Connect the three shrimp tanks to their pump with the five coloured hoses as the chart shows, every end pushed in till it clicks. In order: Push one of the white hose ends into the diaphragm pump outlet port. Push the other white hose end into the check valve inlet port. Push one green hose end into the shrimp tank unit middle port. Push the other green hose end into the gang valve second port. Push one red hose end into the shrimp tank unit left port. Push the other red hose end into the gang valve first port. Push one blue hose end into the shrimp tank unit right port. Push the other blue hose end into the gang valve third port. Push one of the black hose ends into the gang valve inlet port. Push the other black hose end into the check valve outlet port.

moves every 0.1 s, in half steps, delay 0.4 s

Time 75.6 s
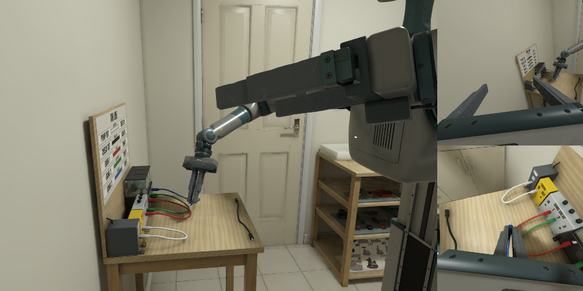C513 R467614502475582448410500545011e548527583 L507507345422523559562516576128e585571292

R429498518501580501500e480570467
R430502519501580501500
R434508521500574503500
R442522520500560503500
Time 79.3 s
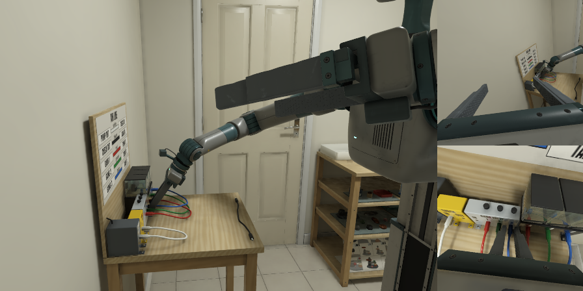C513 R431620508442581493487499599022e534547566 L507507345422523559562516576128e585571292

R572446517500528500500
R600460529499548501500
R619480538499566501500
R626492543499576501500e520518506
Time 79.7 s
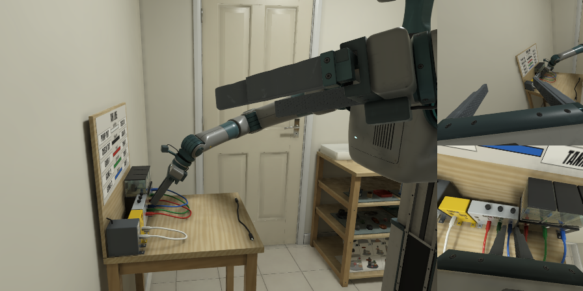C513 R434614508442581494490499599022e536544569 L506508345422523559562516576128e585571292

R628500544501580501500
R629502543501580501500
R633504542503580500500
R636502542503582500500e495528483
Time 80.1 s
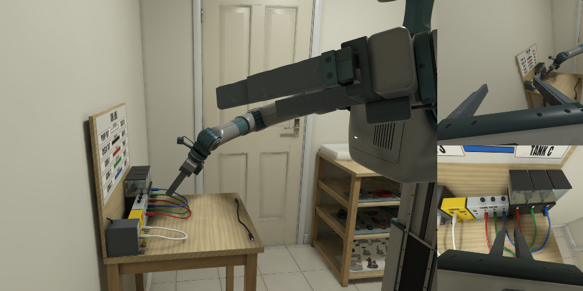C513 R450609513442581510518500598022e540544573 L507507345422523559562516576128e585571292

R638504540503582500500e485510484
R636508539503582500500e478490491
R632516534501578499500e468470492
R625522533501574499500e462454492
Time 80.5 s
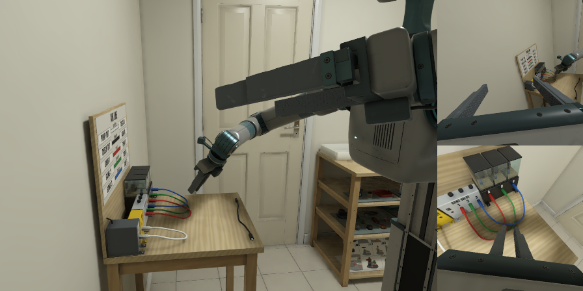C513 R473609521453581536561501579022e543549573 L506508345422523559562516576128e585571292

R615528531503564497500e473460498
R604532528503552497500e487476501
R586532523501536499500e501492504
R565528516
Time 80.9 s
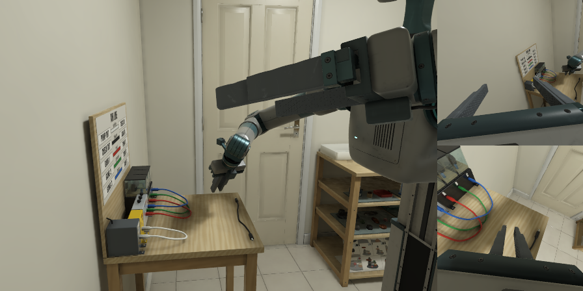C513 R498612528477580555593501538022e539546571 L507508345422523559562516576128e585571292

R544520511500508497500
R528514506
hold
R510504502
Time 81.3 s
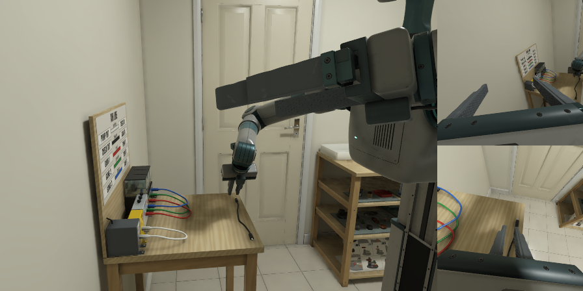C513 R514617532491580560599501514022e539543572 L507508345422523559562516576128e585571292

hold
hold
hold
R498510518500504500500
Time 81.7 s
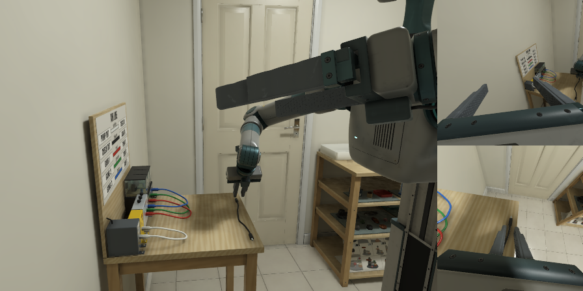C513 R517619533492580560599500513022e540544573 L507508345422523559562516576128e585571292

R496524537500506500500
R496540551499508501500
R497548552499506501500
R499544540
R501534524500502500500
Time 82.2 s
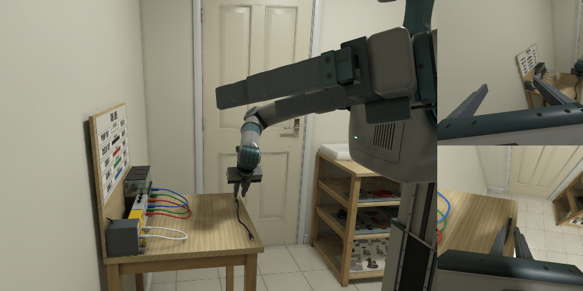C513 R517620533493580560599499513022e540544573 L507508345422523559562516576128e585571292

R500520508
hold
hold
hold
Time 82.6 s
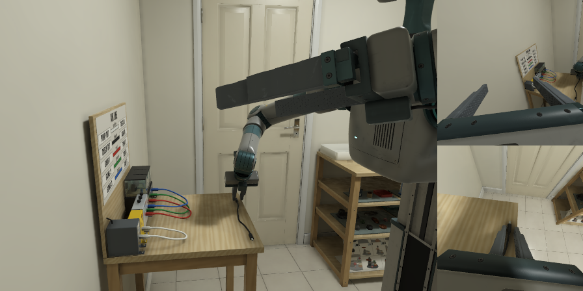C513 R516628542495580560600500508022e546544577 L507507346422523559562516576128e585571292

hold
R503500500500500500478
hold
R503500500
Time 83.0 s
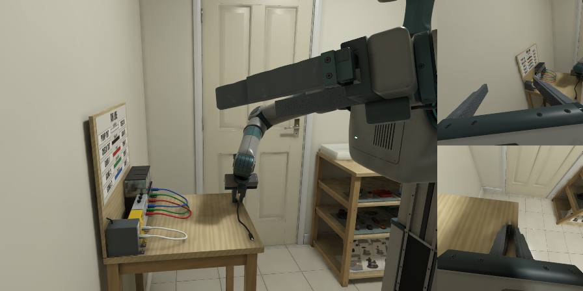C513 R516630543495580560600500508022e546544577 L507507345422523559562516576128e585571292

hold
R501492499
R497478497
R482454487500494500500
R462428472500484500500e472474491
R437412455500464500500e462468486
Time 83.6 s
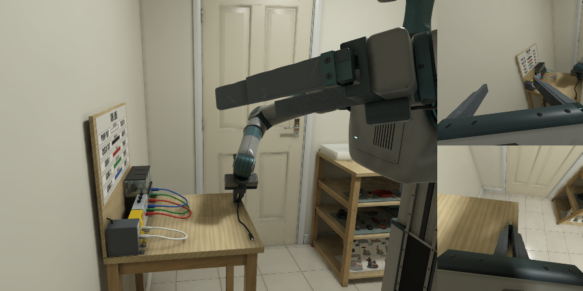C513 R516630543495580560600500508011e545544576 L507508345422523559562516576128e585571292

R414408438500442500500e457462483
R394426427500426500500e457468481
R378454418501418501500e457478475
R369482412501416501500e460484475
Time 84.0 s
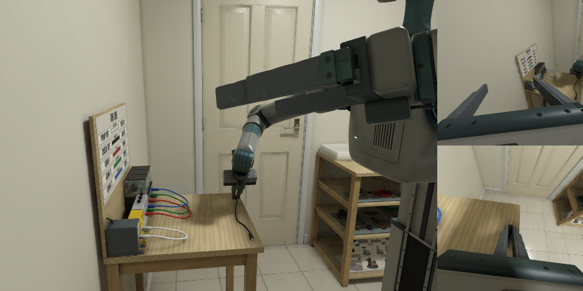C513 R513624541493580560599500512011e544542576 L507507346422523559562516576128e585571292

R365498408499414501500e467484477
R364506406499412501500e474482484
R365508405499412501500e476480487
R368510405499412501500
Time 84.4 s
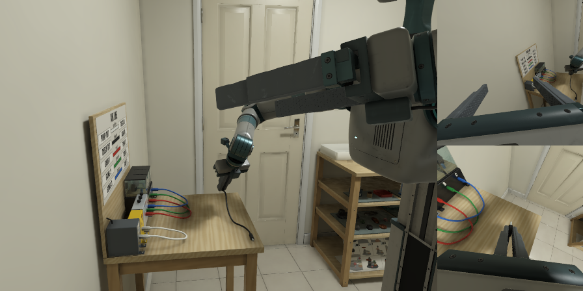C513 R496611529471580552587499549011e536536573 L507508345422523559562516577128e585571292

R371508402499412501500
R378512404497418503500
R391516408497428503500e467488471
R413526417496444501500
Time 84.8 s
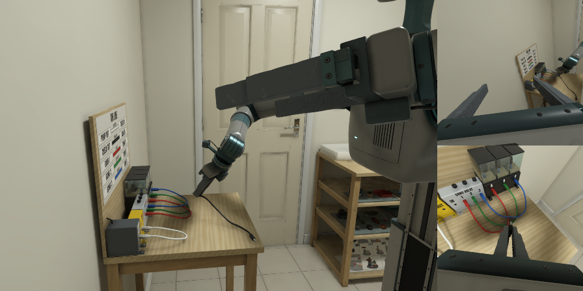C513 R472611512449580531551499586011e530533569 L507508345422523559562516576128e585571292

R441534432497464500500
R463534450499482501500
R474526467499492501500
R478514482
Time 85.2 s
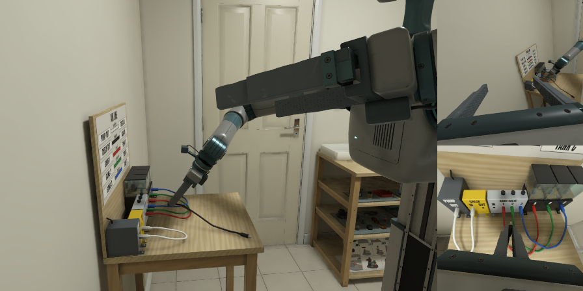C513 R448614493440580500499499600011e524531563 L507508345422523559562516577128e585571292

R483504491
R490500498
hold
hold
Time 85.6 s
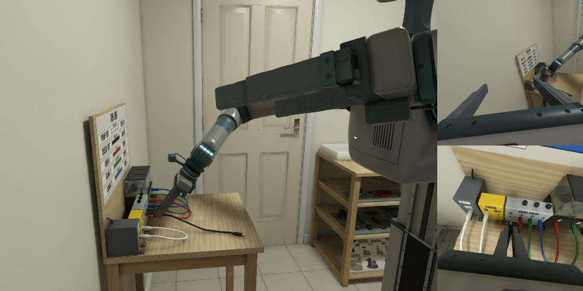C513 R441619485440580493488500599011e520533559 L506508345422523559562516577128e585571292

hold
R499498501
R496498501
R492498500
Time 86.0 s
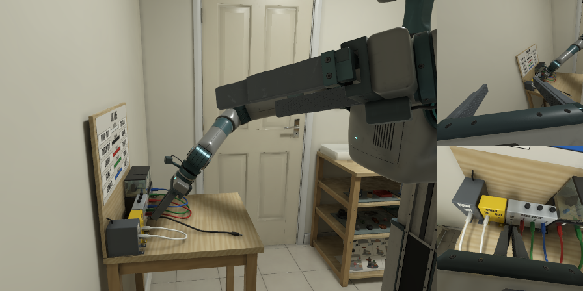C513 R438620484440580492487500599011e519534557 L507508345422523559562516576128e585571292

R487498498
R480498497
R475498497
R465498498500500503500
R455500496498500507500e482504476
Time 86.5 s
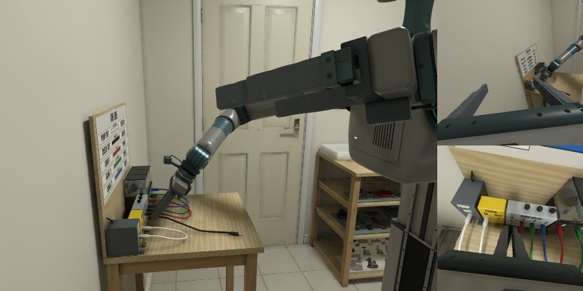C513 R437620484440580492487500599011e519534556 L507508345422523559562516576128e585571292

R456500497
R465500498
R480498500500500506500
R493498501501500504500
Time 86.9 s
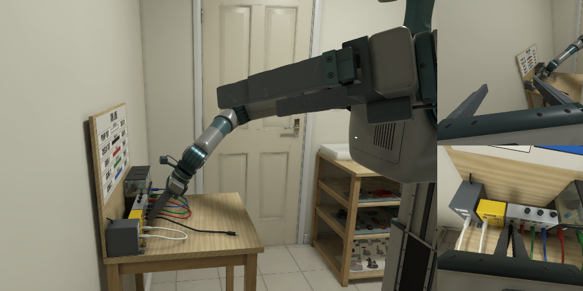C513 R435620483441580492487500599011e517534555 L507507345422523559562516576128e585571292

R503496503
R510496502500500503500
R510496502
hold
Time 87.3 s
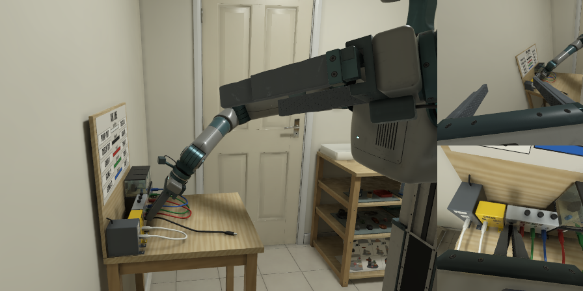C513 R434620483441580492487500599011e517533553 L507507345422523559562516576128e585571292

hold
hold
hold
R506496500500500500511
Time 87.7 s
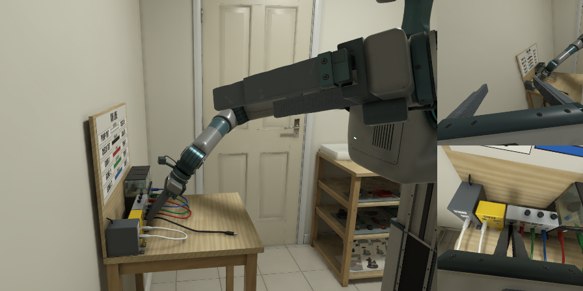C513 R434620483441580492487500599011e517533555 L506508345422523559562516577128e585571292

R503494500
R508484500
R514472503500498500500
R525456501500488500500
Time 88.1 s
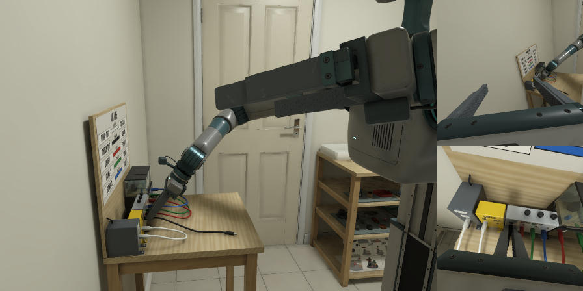C513 R434620483440580492487500599011e517534555 L506508345422523559562516577128e585571292

R535444499500472500500e522456540
R545448493500450500500e530448549
R554462490499432499500e534440553
R558482486500420497500
